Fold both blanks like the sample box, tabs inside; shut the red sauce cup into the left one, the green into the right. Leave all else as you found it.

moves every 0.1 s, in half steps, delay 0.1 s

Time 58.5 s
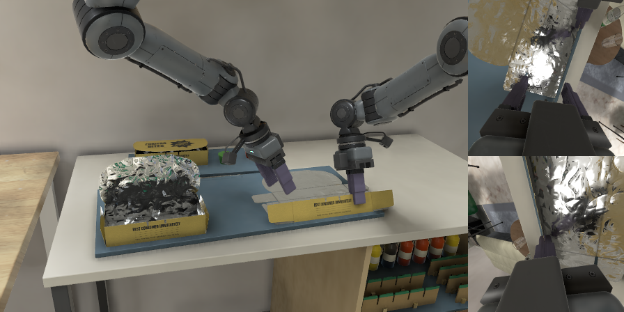C523 R577621471512589456476545586000e601521429 L530611470546589501542479412070e450514424

R504506490521500504500 L492492512499502492510
R508498482539500510500 L485482528497502482500
R514498466548500513500 L480480532496502480500
R515500457550500512500 L484480535496504480500
R511502457544500512500 L486482534494504479500
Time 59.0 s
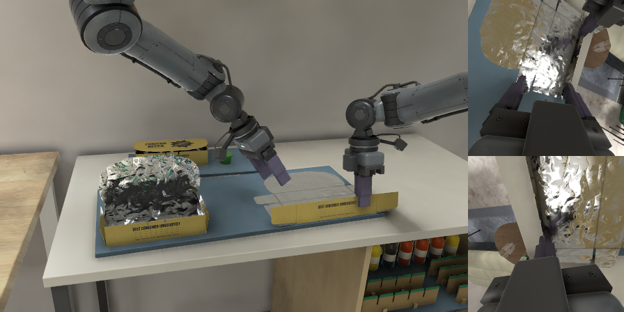C523 R580620464503600491474509596000e618529404 L526606478560580497535470411080e449512427

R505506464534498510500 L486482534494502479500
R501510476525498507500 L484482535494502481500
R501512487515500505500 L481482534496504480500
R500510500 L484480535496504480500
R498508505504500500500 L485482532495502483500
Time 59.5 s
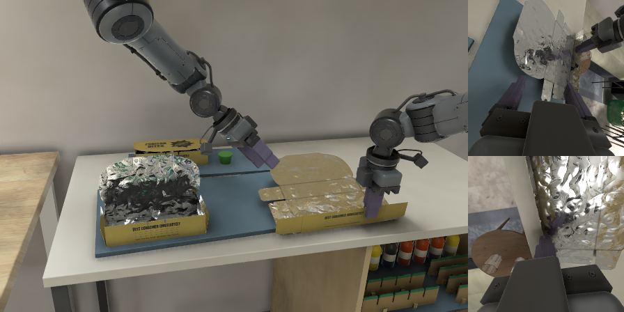C523 R581623459498600507473493596000e633526396 L522601486573568491527460412080e453508436

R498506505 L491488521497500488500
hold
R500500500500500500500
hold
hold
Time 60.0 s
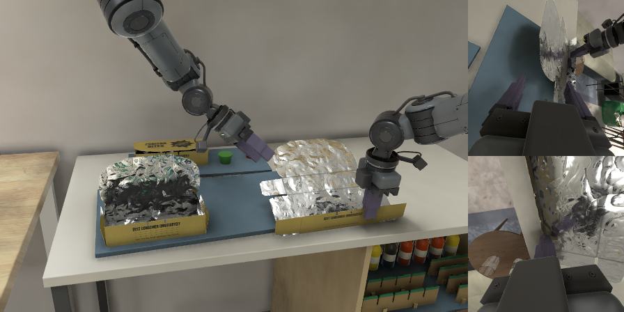C523 R580623460498600508473491596000e633526396 L521600489576564491525458413080e455507439

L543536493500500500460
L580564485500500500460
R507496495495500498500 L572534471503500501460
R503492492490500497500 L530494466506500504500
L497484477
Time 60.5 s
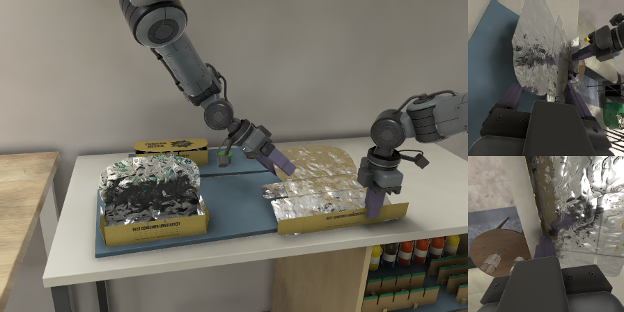C523 R581622459499600505473495596000e632526396 L534607483575565492525460412065e461512436

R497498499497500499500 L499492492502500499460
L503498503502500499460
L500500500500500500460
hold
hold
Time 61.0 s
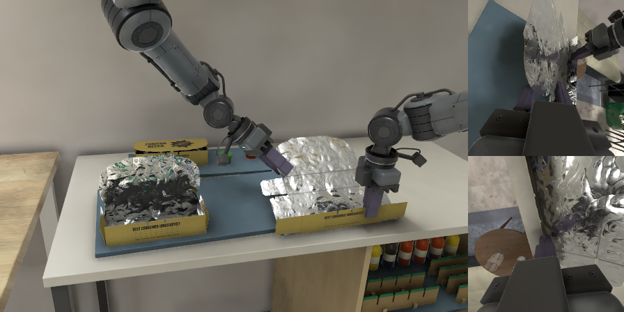C523 R581622459499600504473496596000e631527396 L534606482575565492525461412035e459512435

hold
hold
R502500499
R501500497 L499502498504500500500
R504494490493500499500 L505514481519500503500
